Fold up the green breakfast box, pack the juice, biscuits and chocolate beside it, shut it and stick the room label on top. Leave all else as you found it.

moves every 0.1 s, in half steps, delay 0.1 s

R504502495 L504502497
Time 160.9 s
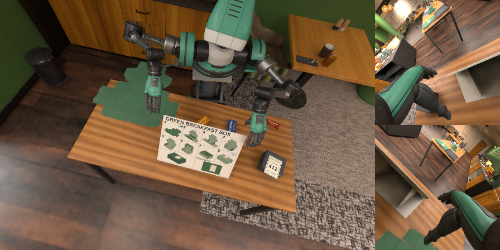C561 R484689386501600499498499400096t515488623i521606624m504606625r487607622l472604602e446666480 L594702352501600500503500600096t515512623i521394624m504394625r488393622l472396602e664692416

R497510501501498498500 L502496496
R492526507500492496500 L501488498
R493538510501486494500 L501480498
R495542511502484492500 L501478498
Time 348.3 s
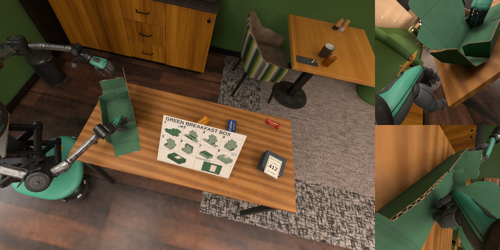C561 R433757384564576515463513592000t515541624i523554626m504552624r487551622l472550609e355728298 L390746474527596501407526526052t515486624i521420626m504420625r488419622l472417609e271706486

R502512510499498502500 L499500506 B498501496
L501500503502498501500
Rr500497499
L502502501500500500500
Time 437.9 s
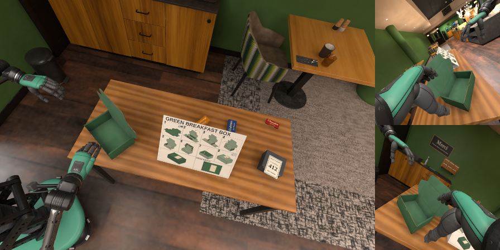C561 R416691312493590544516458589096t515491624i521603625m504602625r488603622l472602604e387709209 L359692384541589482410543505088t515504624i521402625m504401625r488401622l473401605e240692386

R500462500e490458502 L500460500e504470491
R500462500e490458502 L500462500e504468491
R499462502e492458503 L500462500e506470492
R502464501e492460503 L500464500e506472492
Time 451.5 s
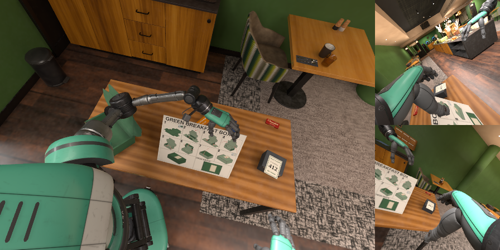C561 R584672246508590543547458578096t515491624i521603625m504602625r488603622l472602604e516687162 L556674333532590469417542536088t515504624i521402625m504401625r488401622l473401605e446678369

B510498497
B509498498
B508498498
B507498499
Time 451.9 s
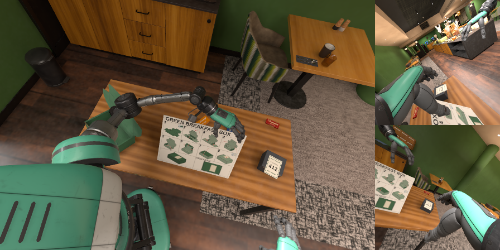C561 R588672245508590543547458577096t515491624i521603625m504602625r488603622l472602604e519687162 L561674332532590469417542537088t515504624i521402625m504401625r488401622l473401605e452678369

B506498499
B504499499
B503499499
hold
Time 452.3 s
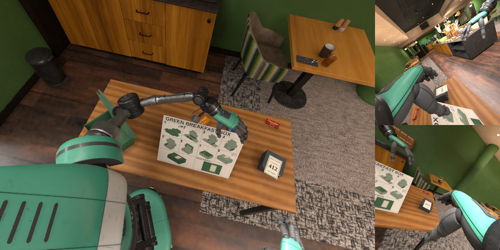C561 R591673245508590543548458577096t515491624i521603625m504602625r488603622l472602604e522687161 L564674331531590469417542537088t515504624i521402625m504401625r488401622l473401605e455678369

B503499499
B510498497
B519495495
B526493494
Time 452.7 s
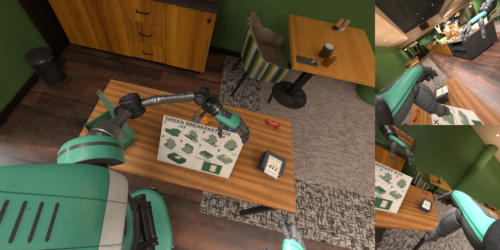C561 R592672244509590543548458577096t515491624i521603625m504602625r488603622l472602604e524687161 L566673331532589469418542538088t515504624i521402625m504401625r488401622l473401605e457678370

B531492493
B533492492
B531492492
B526492493
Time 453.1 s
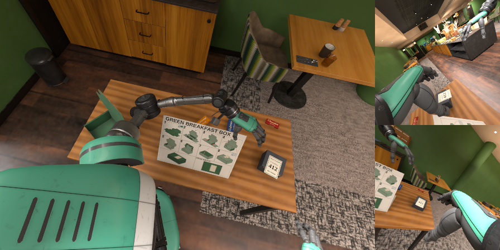C561 R606673241510590543550458576096t515491624i521603625m504602625r488603622l472602604e535687160 L582674329531590468418542539088t515504624i521402625m504401625r488401622l473401605e473678370

B520494495
B512497497
hold
hold
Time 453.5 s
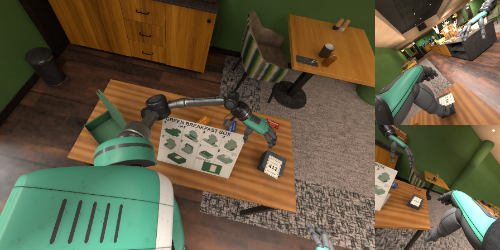C561 R616673239510590543551458575096t515491624i521603625m504602625r488603622l472602604e543687159 L593674327530590468419542541088t515504624i521402625m504401625r488401622l473401605e484678369

hold
hold
hold
hold
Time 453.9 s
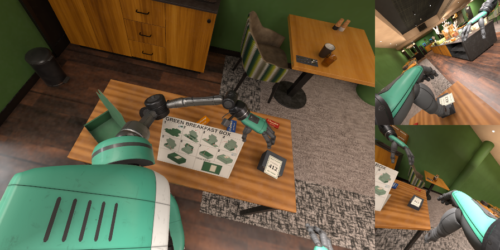C561 R614672239511590543551458575096t515491624i521603625m504602625r488603622l472602604e543687159 L591674327530590468419542540088t515504624i521402625m504401625r488401622l473401605e484678369

hold
hold
hold
hold
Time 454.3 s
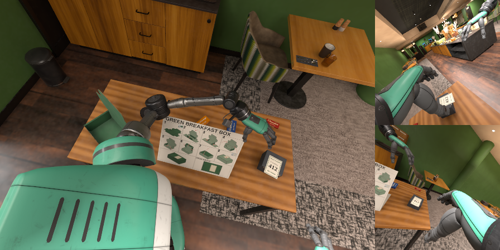C561 R615672239510590543551458575096t515491624i521603625m504602625r488603622l472602604e543687159 L592674327530590468419542540088t515504624i521402625m504401625r488401622l473401605e484678369

hold
Le490478511
Le487460518
Le485458517
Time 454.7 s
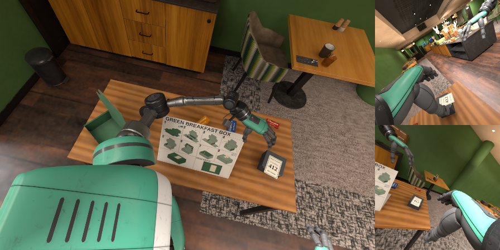C561 R615672239510590543551458575096t515491624i521603625m504602625r488603622l472602604e543687159 L592674327530590468419542541088t515504624i521402625m504401625r488401622l473401605e484676370

L498498499e487462514
Le490468511
hold
hold
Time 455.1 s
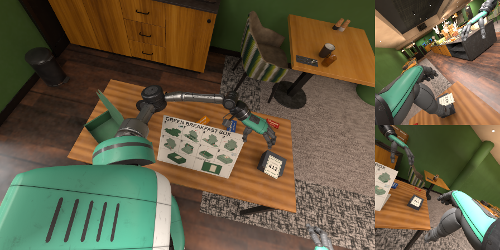C561 R615673239510590543551458575096t515491624i521603625m504602625r488603622l472602604e543687159 L592674327530590468419542540088t515504624i521402625m504401625r488401622l473401605e481667373

hold
hold
L474504541510506502500
L447508583518510504500
L436508602518510504500
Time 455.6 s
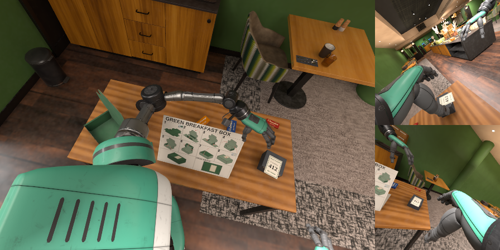C561 R615672239510590543551458575096t515491624i521603625m504602625r488603622l472602604e543687159 L590674330529591470419540543088t515504624i521402625m504401625r488401622l473401605e479667374

L434504601516508503500
L437502601513506504500
L437500601512506503500
L437498601510506502500
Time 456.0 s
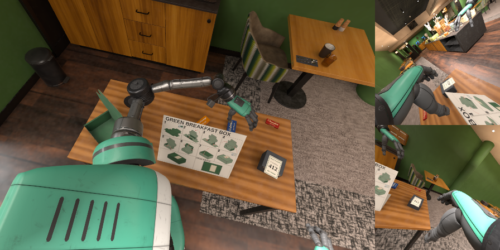C561 R614672239510590543551458575096t515491624i521603625m504602625r488603622l472602604e543687159 L576676353526594479421533552088t515504624i521402625m504401625r488401622l473401605e465661377

L437500601510506502500
L438510597509506504500
L443524592511506505500
L455556572513508504500
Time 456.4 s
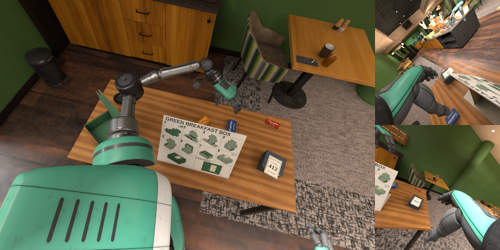C561 R615672239510590543551458575096t515491624i521603625m504602625r488603622l472602604e543687159 L562677374523596485423528557088t515504624i521402625m504401625r488401622l473401605e455654377

L470590550516508503500
L480610533518508504500
L483614525517508506500
L486614524515508505500
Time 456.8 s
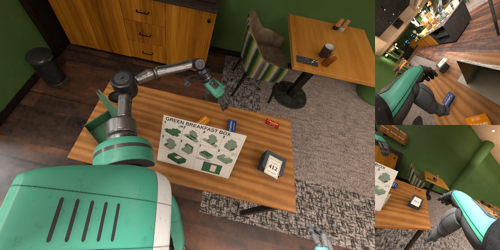C561 R615672239510590543551458575096t515491624i521603625m504602625r488603622l472602604e543687159 L555691386521598493425521563088t515504624i521402625m504401625r488401622l473401605e452652377

L487614523516508503500
L485616522516508503500
L484614524516508503500
L485614522516508503500
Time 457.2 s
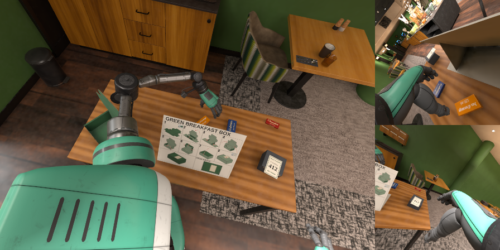C561 R615672239510590543551458575096t515491624i521603625m504602625r488603622l472602604e543687159 L551719393517598505430509570088t515504624i521402625m504401625r488401622l473401605e454656377

L486608520514508502500e519534498
L491566514510504502500
hold
hold
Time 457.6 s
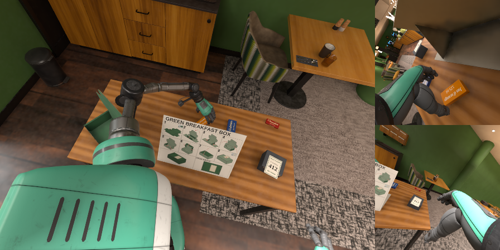C561 R615672239510590543551458575096t515491624i521603625m504602625r488603622l472602604e543687159 L548740397516598513433501575088t515504624i521402625m504401625r488401622l473401605e457663376

hold
L500500500
hold
L500518500t500494500i500506500m500506500r500505500l500501501
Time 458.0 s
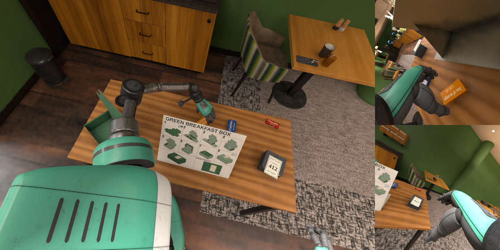C561 R615672239510590543551458575096t515491624i521603625m504602625r488603622l472602604e543687159 L548740397515598514433500574088t515504624i521402625m504401625r488401622l473401605e457663376

L501548498m500511500r500510500l500506503
L501564498501498498500t500494500i500506500m500505500r500510500l500508504
L502560501t500494500i500506500m500505500r500504500l500504502
L500552500t500494500i500504500m500501500r500502500l500503501
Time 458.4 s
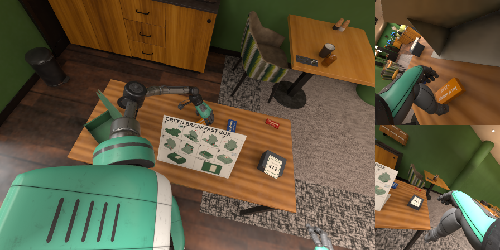C561 R615672239510590543551458575096t515491624i521603625m504602625r488603622l472602604e543687159 L548749397516598514433500574075t515498624i521408625m504410625r488410622l473407608e459668376

L501544498t501485500i500508500m500505500
L500532500t500497500i500503500m500501500
Lt500503500i500499500m500501500
Li500497500
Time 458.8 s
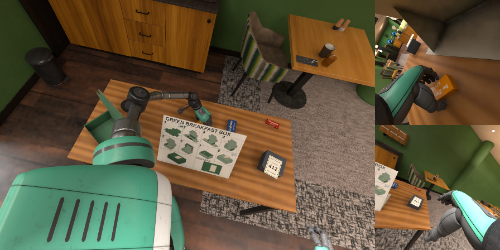C561 R615672239510590543551458575096t515491624i521603625m504602625r488603622l472602604e543687159 L548758397516598514433500574060t515488624i521415625m504412625r488412622l473411609e462673374

hold
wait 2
Lt500496500i500504500m500503500r500502500l499500500
Lt500491500i500509500m500508500r500508500l499506500
Lt500487500i500513500m500512500r500512500l499509500
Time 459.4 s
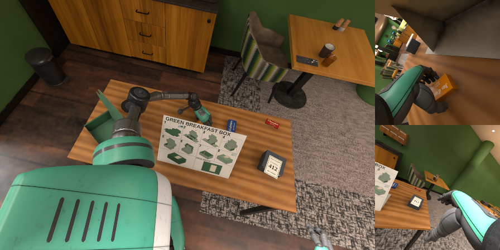C561 R615672239510590543551458575096t515491624i521603625m504602625r488603622l472602604e543687159 L548759397516598514433500574065t515493624i521413625m504413625r488412622l473412610e462673374

Lt500488500i500512500m500512500r500512500l500508499
Lt500490500i500507500m500511500r500511500l500508499
Lt500498500i500501500m500498500r500504500l500504500
Lt501491498i500503499m500498499
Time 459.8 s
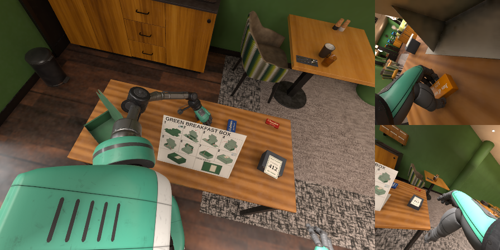C561 R615672239510590543551458575096t515491624i521603625m504602625r488603622l472602604e543687159 L548759397516598514433500574043t515483625i521425625m504425626r488426622l473423609e462673374

Lt501483497i500506499m500500499
Lt501485497r500503499
Lt500483497i500511498m500506499l500503500
L501496498i500512498l500504500
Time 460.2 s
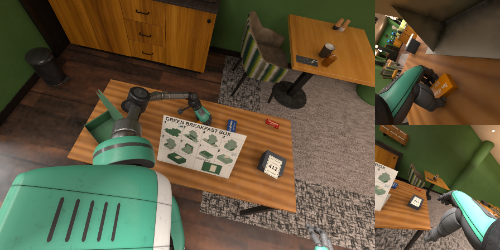C561 R615672239510590543551458575096t515491624i521603625m504602625r488603622l472602604e543687159 L548759397516598514433500574042t516481624i521424625m504424625r488425622l473425610e462673374

L501478498
L500454500
L500430500
L498412499
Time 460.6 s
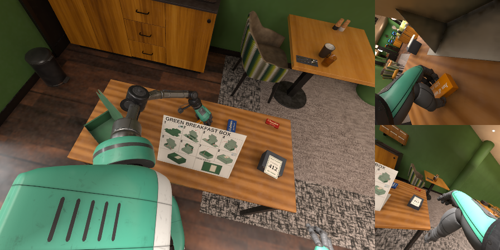C561 R615672239510590543551458575096t515491624i521603625m504602625r488603622l472602604e543687159 L548755397516598514433500574041t516481624i521425625m504425625r488426622l473429610e461671375

L499398497
L501388494497500501500
L503384488496498500500
L509382482496498500500
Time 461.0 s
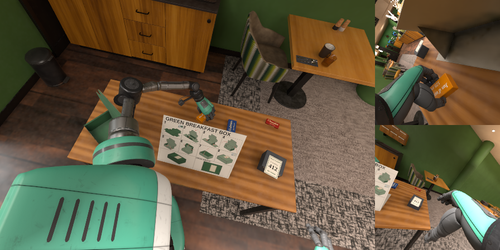C561 R615672239510590543551458575096t515491624i521603625m504602625r488603622l472602604e543687159 L548733396516598514432500574041t516481624i521425625m504425625r488426622l473429610e455660377

L512380475494498499500
L514378471492496498500t499483496i500510498
L513380468492496498500
L513380468494498499500
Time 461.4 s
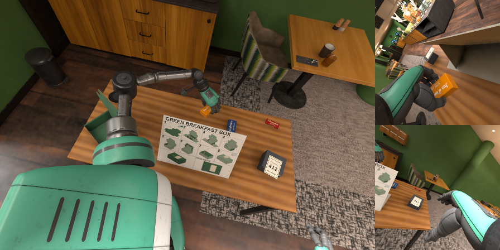C561 R615672239510590543551458575096t515491624i521603625m504602625r488603622l472602604e543687159 L551707391516598510431504572041t516481624i521425625m504425625r488426622l473429610e451652377

L515380468492496498500
L518386462490496498500
L528410442487494496500
L541436420482492496500e529512505
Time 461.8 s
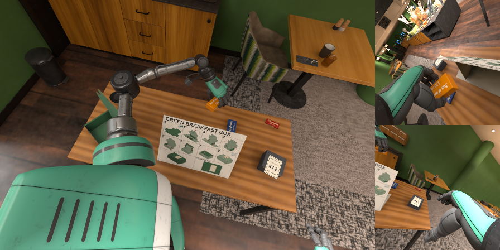C561 R615672239510590543551458575096t515491624i521603625m504602625r488603622l472602604e543687159 L555682384517598505429509570041t515482624i521426625m504425625r488426622l473429610e453652377

L549466402478490496500
L553488394476488495500
L554502391476488495500
L554502391475488492500
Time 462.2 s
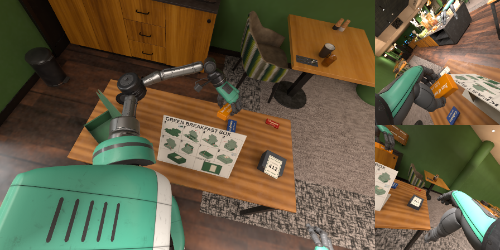C561 R615672239510590543551458575096t515491624i521603625m504602625r488603622l472602604e543687159 L565673363520598492424521562041t515482624i521426625m504425625r488426622l473429610e459656377

L554502391475488492500
L553502393475488492500
L554502391475488492500
L551502398477488493500
